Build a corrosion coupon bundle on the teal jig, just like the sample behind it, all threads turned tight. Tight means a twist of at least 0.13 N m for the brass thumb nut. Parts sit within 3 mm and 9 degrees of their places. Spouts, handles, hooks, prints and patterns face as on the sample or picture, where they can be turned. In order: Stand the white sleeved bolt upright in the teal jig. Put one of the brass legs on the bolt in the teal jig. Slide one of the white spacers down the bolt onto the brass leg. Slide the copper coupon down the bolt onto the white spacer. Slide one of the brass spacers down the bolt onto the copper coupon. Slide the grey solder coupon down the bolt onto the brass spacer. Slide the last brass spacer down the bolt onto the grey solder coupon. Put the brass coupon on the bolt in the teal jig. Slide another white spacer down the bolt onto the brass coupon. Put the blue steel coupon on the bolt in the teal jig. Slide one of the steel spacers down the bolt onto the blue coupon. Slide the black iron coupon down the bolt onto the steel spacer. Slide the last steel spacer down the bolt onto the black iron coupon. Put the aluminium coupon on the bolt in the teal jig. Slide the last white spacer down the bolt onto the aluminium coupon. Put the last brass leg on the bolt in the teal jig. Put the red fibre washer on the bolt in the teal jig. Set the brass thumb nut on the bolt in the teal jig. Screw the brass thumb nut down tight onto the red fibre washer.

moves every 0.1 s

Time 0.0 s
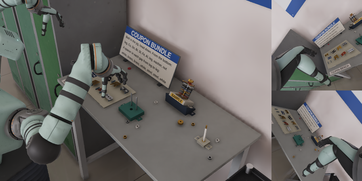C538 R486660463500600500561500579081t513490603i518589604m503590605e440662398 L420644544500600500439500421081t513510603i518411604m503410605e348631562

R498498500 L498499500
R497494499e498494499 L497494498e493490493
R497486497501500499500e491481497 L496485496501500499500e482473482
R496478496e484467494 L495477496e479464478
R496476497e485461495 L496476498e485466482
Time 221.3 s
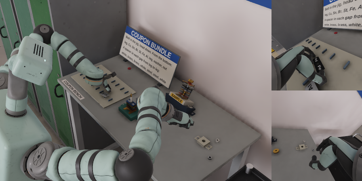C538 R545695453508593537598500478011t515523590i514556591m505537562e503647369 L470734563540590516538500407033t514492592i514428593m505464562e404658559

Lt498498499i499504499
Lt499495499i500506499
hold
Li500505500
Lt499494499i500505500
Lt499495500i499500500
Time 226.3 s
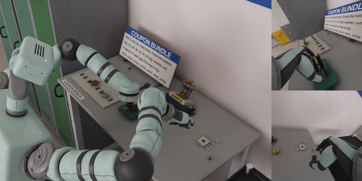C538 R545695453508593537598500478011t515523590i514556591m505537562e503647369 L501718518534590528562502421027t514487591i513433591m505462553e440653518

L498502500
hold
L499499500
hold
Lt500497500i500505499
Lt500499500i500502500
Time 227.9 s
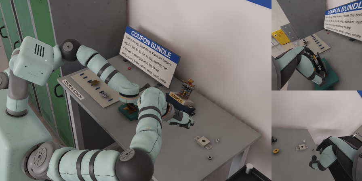C538 R545695453508593537598500478011t515523590i514556591m505537562e503647369 L501718517534590528561502421036t513494594i513428594m505463562e440653518

hold
hold
L498498501
hold
hold
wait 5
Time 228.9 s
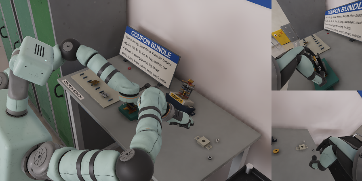C538 R545695453508593537598500478011t515523590i514556591m505537562e503647369 L501718518534590528561502421036t513494594i513428594m505463562e440653518

R506507498500503500500 L496493499
R516517495501506499500 L494487497
R525526492502509499500 L492479495500502500500
R531533490502512499500 L488472496500504501500
R534536490502513499500 L479470508499508501500
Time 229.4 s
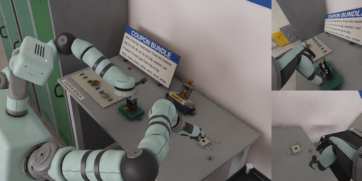C538 R558709450514592537593500463011t515523590i514556591m505537562e506651372 L497708516535590527557502418036t513494594i513428594m505463562e436646518

R534536490502512499500 L472473523499512501500e468479536
R530532491501511499500 L468481535499513501500e463485543
R526528492501510498500 L468489541499513501500
R520521494501508498500 L468492543499512501500
R513514496501505499500 L468493543499511502500
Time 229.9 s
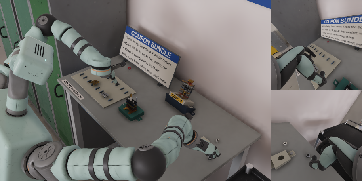C538 R573725445522591536585500447011t515523590i514556591m505537562e511656380 L480701536539591516536501407036t513494594i513428594m505463562e414637540

R505505497 L468493542499511502500
R500500499 L468493542500512501500
L469492543500512501500
L469493543500512502500
R499498500 L469493543500512502500
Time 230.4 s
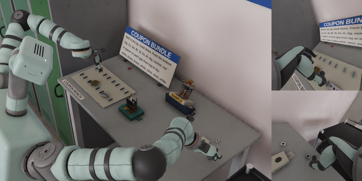C538 R574726445523590536584500446011t515523590i514556591m505537562e512657381 L464697559539592506513501401036t513494594i513428594m505463562e384640556

L470493542500511501500
L473493537500510501500
L476494531500509501500
L482495523500506501500
L488496515500504500500
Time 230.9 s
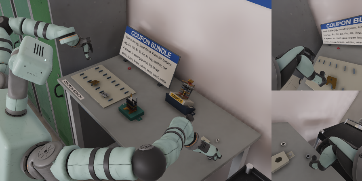C538 R574726445523590536584500446011t515523590i514556591m505537562e512657381 L451695576537593499497500400036t513494594i513428594m505463562e360649560

L494497507
L498498502
hold
hold
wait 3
L500499498
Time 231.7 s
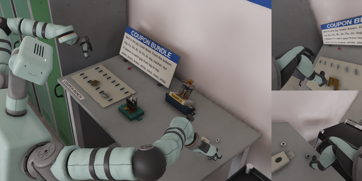C538 R574726445523591536584500446011t515523590i514556591m505537562e512657381 L451695578538593498495500400036t513494594i513428594m505463562e358650560

hold
hold
hold
R502507505
R505516509
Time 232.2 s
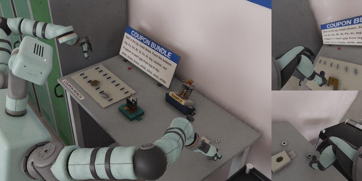C538 R575728447523591536584500446011t515523590i514556591m505537562e513658382 L451695577538593498496500400036t513494594i513428594m505463562e358650560

R506518508500501500500
R504516506e506507517
R501512503
R499507500
R499502499
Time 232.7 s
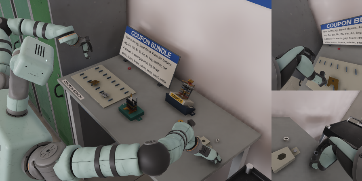C538 R577736449523591536584500446011t515523590i514555591m505537562e515661388 L451695577538593498496500400036t513494594i513428594m505463562e358650561

hold
R499500499
hold
Rt499502501i500498501
Rt500505501i501496501
hold
Rt500504500i501495500
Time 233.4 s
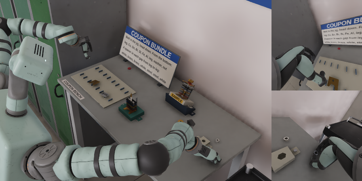C538 R576736449523591536584500446006t515526591i515553592m505537562e515661388 L451695577538593498495500400036t513494594i513428594m505463562e358650561

Ri500495500
Rt499499500i499499500
Rt499499499i500498499
Rt500501498i501497498m500500497
hold
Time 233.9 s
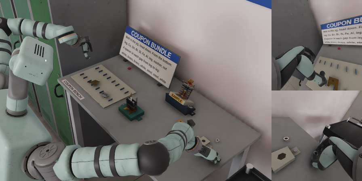C538 R577736449523591536584500446005t515526590i515550591m505537561e515661388 L451695577538593498495500400036t513494594i513428594m505463562e358650561

Rt500504499i500497499
Rm500500497
hold
hold
R499496499i501497499m500500497
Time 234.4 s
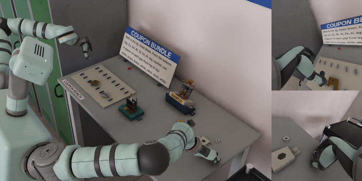C538 R577736449523591536584500446004t515527590i515550591m505537557e515661388 L451695577538593498495500400036t513494594i513428594m505463562e358650561

R499491499
R498484500
R494479504500501500500t500501500
R481478514500503500500m500500501
R469479524500504500500m500500502
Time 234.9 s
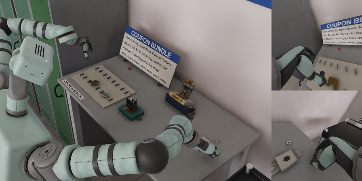C538 R573728452524591535583500444004t515526590i516549591m505537555e514657388 L451695577538593498496500400036t513494594i513428594m505463562e358650561

R463481530499505500500t500502499
R461482532499505500500i500498500
R460482533500505500500t501503499 L499498500
R460481532500505500500t501504499i500497499
R460481532500505500500i500496498m500500499e491483536
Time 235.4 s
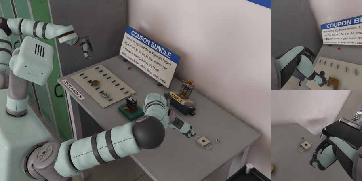C538 R552719469528590533577499436004t515527590i516549592m505537557e512649403 L451695577538593498496500400036t513494594i513428594m505463562e358650561

R460482532500505501500t500504499
R460482532500505501500m500501498
R461483531500505500500
R461483531500504500500t500503499
R460484532500504501500i500497499m500500501
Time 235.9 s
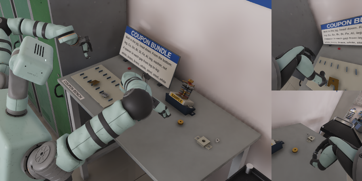C538 R531710487530591530571499429004t515527590i515549592m505538555e504641423 L451695578538593498496500400036t513494594i513428594m505463562e358650561

R460487532500505501500
R460490532500505500500m500499502
R459494533500505500500
R459497533501504500500
R464499529501504500500i501496498
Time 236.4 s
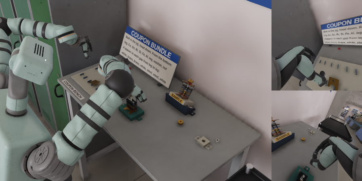C538 R508706506533591527564499423004t515527590i515549592m505537556e490640445 L451695578538593498496500400036t513494594i513428594m505463562e358650561

R469500524500503500500
R477500517500502500500t500504499i501495498m500501499
R484499511501502500500
R492499505t500503499i500497498
hold
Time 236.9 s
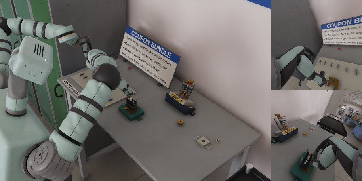C538 R497706515534591525560500420004t515527591i515549592m505537556e481643455 L451695578538593498495500400036t513494594i513428594m505463562e358650561

Rm500499501
hold
hold
hold
hold
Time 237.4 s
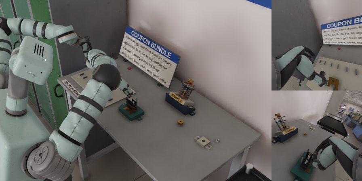C538 R497706515534591525560500420004t515527591i515549592m505536556e481643455 L451695578538593498495500400036t513494594i513428594m505463562e358650560

R501498497
hold
hold
hold
R505501502497500501500
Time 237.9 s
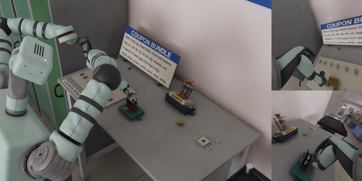C538 R498706515534591525560499420004t515527591i515549592m505536556e481643455 L451695578538593498495500400036t513494594i513428594m505463562e358650560

R510503504495500502500
R508504503497499502500
R504504501
R502504500500500500500
R500505499
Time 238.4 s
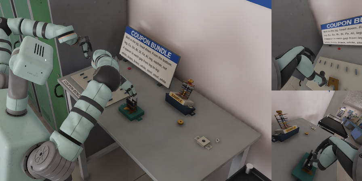C538 R501709517532593521560497420004t515527591i515549592m505536556e481646457 L451695577538593498495500400036t513494594i513428594m505463562e358650560

R499507498
R500508498
R500508498
R500507498
R500508499
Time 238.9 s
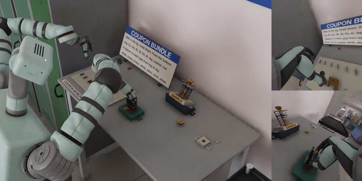C538 R501714517532593521561497420004t515527591i515549592m505536556e482648458 L451695578538593498495500400036t513494594i513428594m505463562e358650560

R500510499
R500508498
R500506498
hold
hold
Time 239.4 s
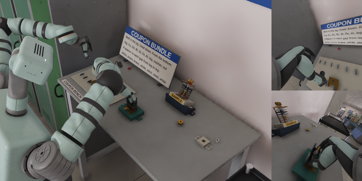C538 R501718517532593521561497420004t515527591i515549592m505536556e482651459 L451695578538593498495500400036t513494594i513428594m505463562e358650560

hold
hold
Rt500501500i500498500
Rt500500501i500499500
Rt500499500i500501500
Rt500498500i500502500
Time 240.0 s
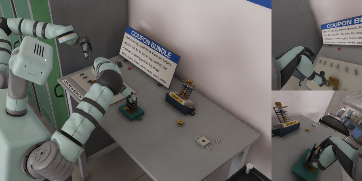C538 R501718517532593521561497420005t515526591i515550592m505536556e482651459 L451695578538593498495500400036t513494594i513428594m505463562e358650560

Rt500497499i500503499
Rt500497500i500503499
Rt500495501i500503500
Rt499498500i499504500m500500502
Rt499500500m500500504
